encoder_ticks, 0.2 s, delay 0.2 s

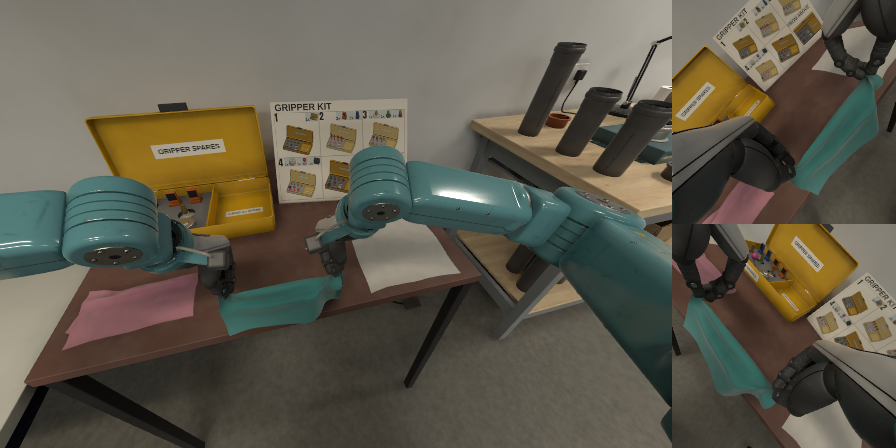R joints 83 35 -70 121 59 -94 68, 457 -92 127, -19 0 -98, 96 20 -19, 0, tips 16 44 122, 22 55 124, 4 55 123. L joints 109 38 -99 121 69 -73 76, 460 99 128, -19 0 -98, -96 21 18, 0, tips 15 -43 123, 20 -55 125, 4 -52 123. Torso joints 256. Base. Head -14 41. Camera 171 -20 498, 73 -19 -66, -25 -97 0
2993,2448,1250,3426,2722,979,2820,0,16,44,122,22,55,124,4,55,123,3286,2485,918,3427,2835,1217,2912,0,15,-43,123,20,-55,125,4,-52,123,256,0,0,2048,1885,2518

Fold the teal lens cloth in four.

2952,2460,1227,3485,2725,969,2873,0,17,55,117,21,45,120,4,54,123,3255,2493,897,3487,2825,1211,2966,0,17,-57,117,20,-44,121,4,-51,122,255,0,0,2048,1883,2518
